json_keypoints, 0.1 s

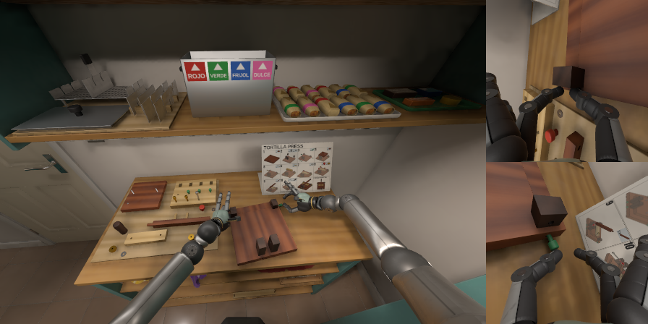R 666 -235 46, 46 66 -59, 85 -13 52, 17, tips 0 -16 143, 23 103 129, 0 19 146, -23 102 130. L 582 72 65, 73 -23 -65, -68 -14 -72, 8, tips 0 13 144, 23 -102 129, 0 -13 147, -23 -99 133. Base. Head 0 41. Camera 139 -3 797, 75 0 -66, 0 -100 0
{"right": {"points": [610.1, -315.0, 116.8, 649.8, -233.0, 36.5, 681.5, -237.9, 55.9], "thumb": [0.0, -16.4, 143.5], "index": [23.0, 102.8, 128.9], "middle": [0.0, 18.8, 146.2], "ring": [-23.0, 101.6, 130.1]}, "left": {"points": [495.1, 99.2, 143.1, 572.7, 70.0, 55.2, 591.8, 73.8, 75.3], "thumb": [0.0, 13.1, 144.5], "index": [23.0, -102.4, 129.2], "middle": [0.0, -12.5, 146.7], "ring": [-23.0, -98.7, 132.6]}, "base": [0.0, 0.0, 0.000], "head": [-0.001, 0.717]}

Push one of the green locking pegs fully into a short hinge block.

{"right": {"points": [608.2, -302.4, 117.4, 643.4, -218.2, 36.1, 682.4, -224.3, 59.7], "thumb": [0.0, -25.4, 146.5], "index": [23.0, 102.9, 128.8], "middle": [0.0, 18.9, 146.2], "ring": [-23.0, 103.4, 128.3]}, "left": {"points": [495.7, 96.6, 142.6, 573.1, 66.4, 54.7, 593.2, 70.6, 76.0], "thumb": [0.0, 15.1, 145.5], "index": [23.0, -103.1, 129.4], "middle": [0.0, -12.2, 146.6], "ring": [-23.0, -103.6, 127.9]}, "base": [0.0, 0.1, 0.000]}
